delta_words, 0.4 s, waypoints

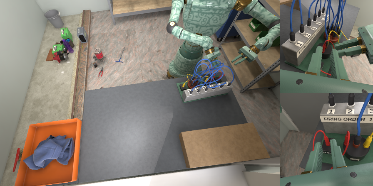R 526 897 654, 43 53 -73, -86 0 -51, 18. L 619 834 645, -84 36 -41, -44 1 90, 18. Base. Camera 1028, -6 89 45, 100 7 0

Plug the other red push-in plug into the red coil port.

R left 6 up 98 away 10 tipaway 1 cw 1 L right 6 up 46 away 6 tipaway 1 ccw 4 B500500500
